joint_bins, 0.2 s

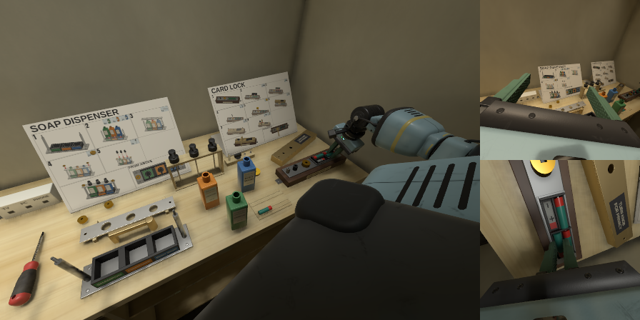R joints -18 72 40 78 -100 67 -98, 344 -739 60, 28 -8 -96, 92 -27 29, 13. L joints 43 51 18 133 -96 56 -9, 474 284 421, 76 -65 -7, -65 -75 -14, 110. Torso joints 425. Base. Head -43 42. Camera 166 -56 560, 55 -50 -67, -68 -74 0

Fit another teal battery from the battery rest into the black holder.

128 128 129 128 128 128 128 65 128 128 128 128 128 128 128 255 128 128 128 128 128 128
